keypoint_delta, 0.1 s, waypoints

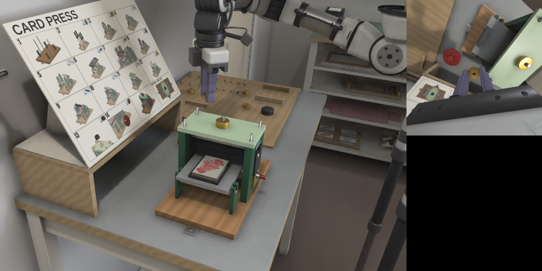R 23 354 846, 0 100 0, 35 0 -94, 24. Base. Camera 550, 2 48 88, 100 -4 0

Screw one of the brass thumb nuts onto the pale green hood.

R469471438498499487499499514 B500500500
